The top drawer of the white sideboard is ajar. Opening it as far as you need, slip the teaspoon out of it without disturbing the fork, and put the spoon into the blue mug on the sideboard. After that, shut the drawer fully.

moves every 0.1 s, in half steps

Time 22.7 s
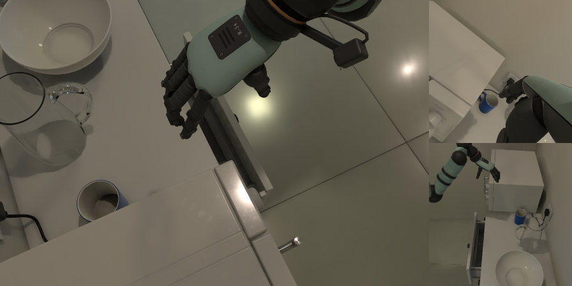C569 R504610306500600500409500458096t515488623i526605624m505606625r484606622l460602603e557620363

hold
Rm500498500
Rm500481499r501490501l500498501
Rm500456485r504458494l505476507
Rm500446462r505437467l511447495
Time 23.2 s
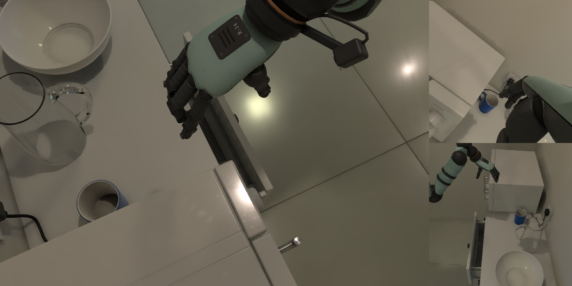C569 R504610306500600500409500458096t515488623i526605624m505592625r485598623l461600604e557620363

Ri500499500m500461457r503451447l512441467
Rm500484471r501480455l507464454
Rl501492467
Ri500501500m500499494r500501493l499502486
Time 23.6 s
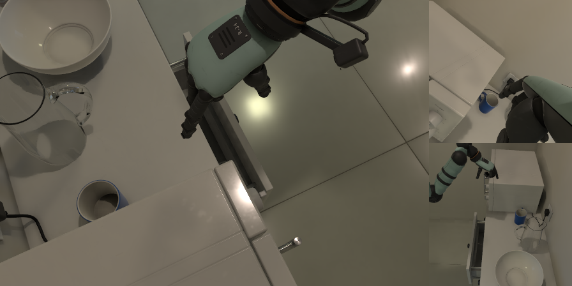C569 R504610306500600500409500458071t515488623i526604625m505544580r489540570l473536569e557620363

Rm500500495r500500498l500501494
B501496503
B505484512
B510470523
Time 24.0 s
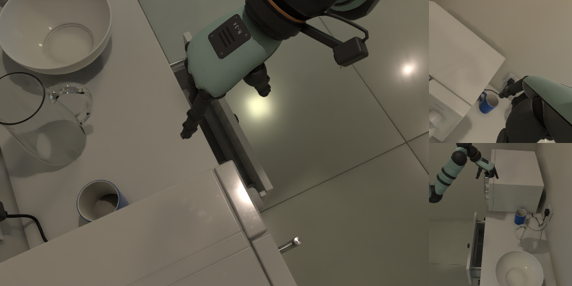C569 R504610306500600500410500457072t515488623i526605625m505544574r489540566l473538560e555620364

B515458532
B518451538
B519448539
B517451537
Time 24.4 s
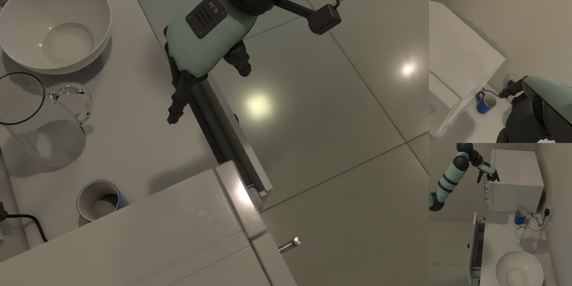C569 R497610313500600500415499447072t515488623i526605625m505544574r489540566l473538560e543620376

B514460531
B510472522
B505486511
hold
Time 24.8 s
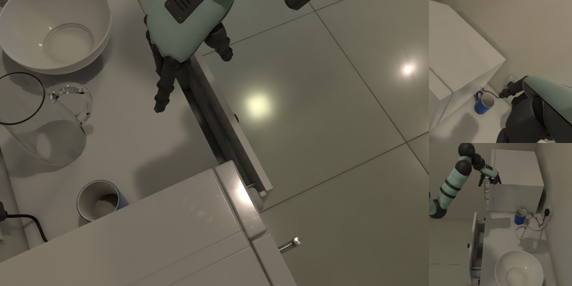C569 R493610317500600500419499441072t515488623i526605625m505544574r489540566l473538560e534620383

hold
hold
hold
hold
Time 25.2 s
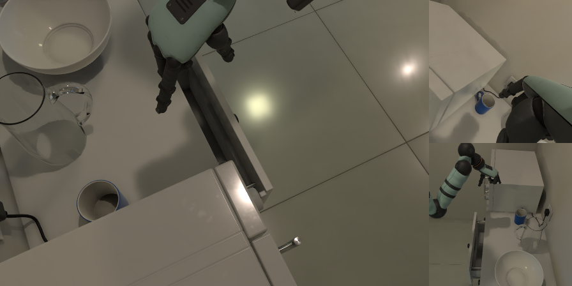C569 R494610317500600500419500441072t515488623i526605625m505544574r489540566l473538560e534620383

R486528492492492502500t500502501i500498501
R474556483485484502500t500506501i499494501
R470574485480482502500t500509501i499491501
R472578484475480505500t500511501i499491500
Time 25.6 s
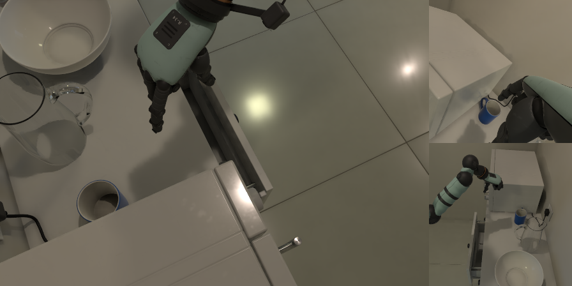C569 R488622313499599488426491433061t515494624i525597626m505544574r489540566l473538560e537624392

R481582491472480507500t500511500i499491499
R489580497470482508500t500507500i499490494
R496574505470486508500i499490490
R503570510469490511500t500501496i500491487
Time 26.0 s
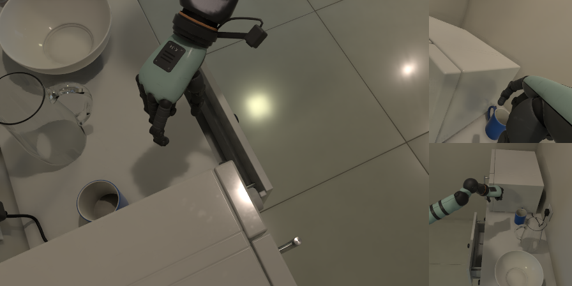C569 R486639312496594468436472428044t515504624i524582617m505544574r489540566l473538560e548629407

R513568513469492514500t500505492i500496493
R522566522470494515500t500509488i500496495
R533568529475498521500t500510487
R546570535481500527500t500507499i500494497m500500499r500500499l500500499
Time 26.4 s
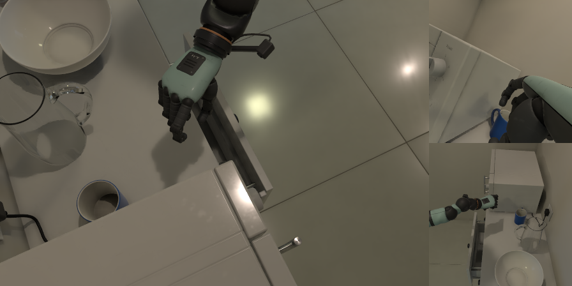C569 R492653316485585450444451433030t515515611i524577610m505544574r489540566l473538560e562630423

R562570538492500530500t500498501i500500499m500499500r500501500l500499500
R569566538505500532500t500500497i500501500m500500501r500501500l500500501
R570556528515496530500t501504498i500496499m500500499r500500499l500501500
R568546518524492525500t501512498i499489497m500500497r500500497l500500498
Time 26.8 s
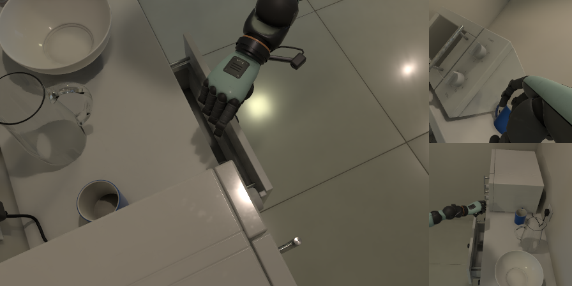C569 R506666323467583454458444429026t516517611i523573609m505543573r489540565l473538559e569627439

R566536510528490521500t500500498i500501500m500500501r500499500l500500499
R566530510529490518500m500500502l500500501
R565526513531488517500r500500502
R563524512531488517500
